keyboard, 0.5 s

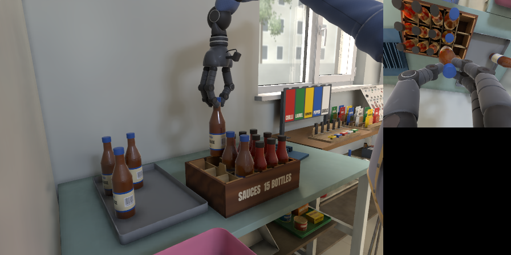R 86 78 783, -4 100 -1, -78 -4 -62, 13, tips 0 -18 175, 15 18 177, -15 18 177. Base. Camera 387, -1 21 98, 100 4 0

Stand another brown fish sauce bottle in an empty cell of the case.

> a1 f38 x13
